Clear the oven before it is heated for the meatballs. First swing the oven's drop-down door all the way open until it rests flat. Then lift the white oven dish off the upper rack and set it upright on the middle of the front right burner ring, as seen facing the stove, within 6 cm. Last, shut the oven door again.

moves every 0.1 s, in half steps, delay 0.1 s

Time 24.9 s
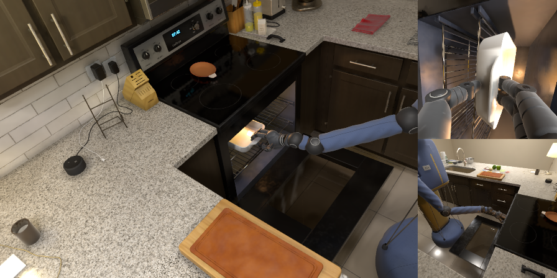C542 R517821587429542556467409527013t500476674i515511678m485511677e689774539

R591484434511484514500e611538514
R591484436511482514500
R593484438511482514500
R591482438509482514500
R591478438509482514500
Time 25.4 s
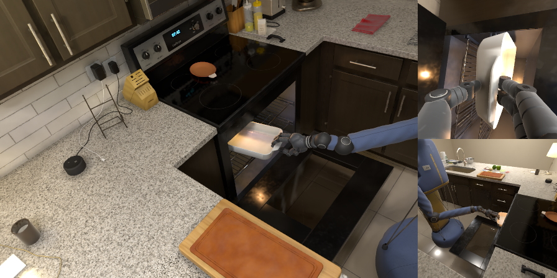C542 R540818571422544546462410522013t500476674i515511678m485511677e720785543

R590474441509482514500e604508521
R592472440509482514500e605502525
R594470442507482515500
R592470442507482515500
R591464444508482517500
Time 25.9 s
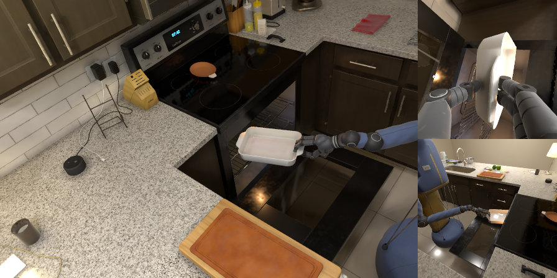C542 R565813554417545532458411515013t500476674i515511678m485511677e749786548

R583456448506482517500
R567432458506486517500
R546406468506490517500
R521386481e517488523
R503380493e494492522
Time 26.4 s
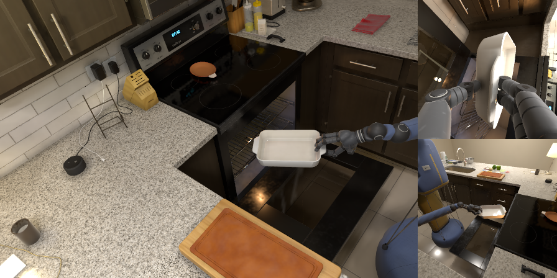C542 R588798539413546519455411508013t500476674i515511678m485511677e769783554

R496378499504500518500e486496511
R496378499e483498506
R496376499e477498507
R496376499e471498506
R494374499e465498507
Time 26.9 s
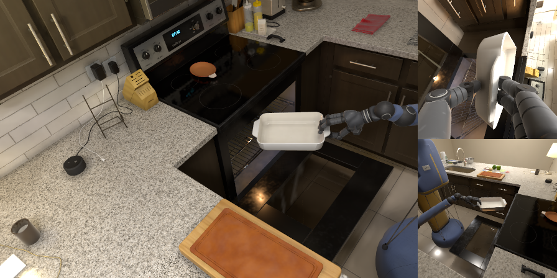C542 R589768539413546519455411508013t500476674i515511678m485511677e761782559

R494376501504500518500e458498507
R493378507e455494511
R490386522504504518500e457492517
R483412557504510518500e470490521
R477442586504514518500e493492518
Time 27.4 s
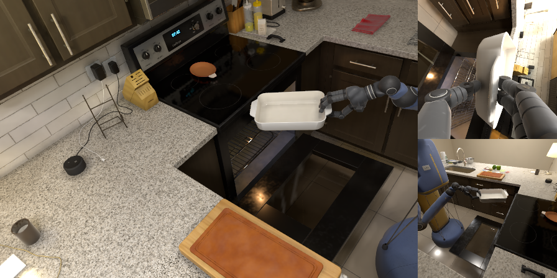C542 R589738541413546520455411508013t500476674i515510678m485511677e743781564

R475470605504518518500e510496508
R476482611504518518500e513496505
R476488611504518518500e515492513
R478490609505516515500e512488520
R478490611505518515500e506484527
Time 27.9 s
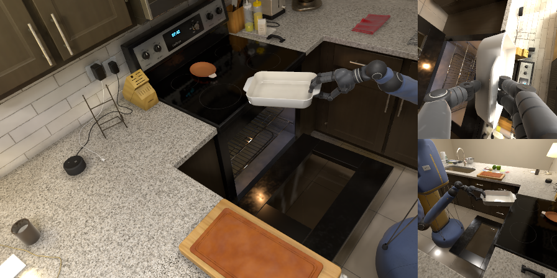C542 R583732568417545533457411515013t500476674i515510678m485511677e738779566

R478490611506518517500e504478538
R478488609506518517500e504474548
R478488611508518517500e501470555
R476488611508518517500e500468557
R476488611508518517500e498466560
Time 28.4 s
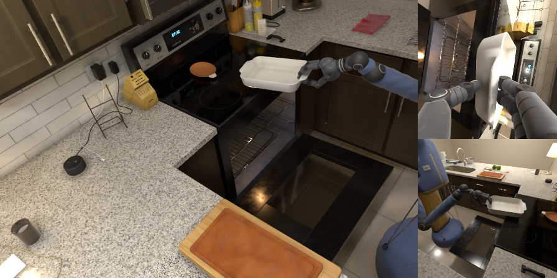C542 R577732598424546546460411522013t500476674i515510678m485511677e732776572

R478486611509516514500e496464558
R480488610509518514500e494462560
R480488608509518514500e494460558
R478492601511516514500e494458558
R476498589511514514500e495466546
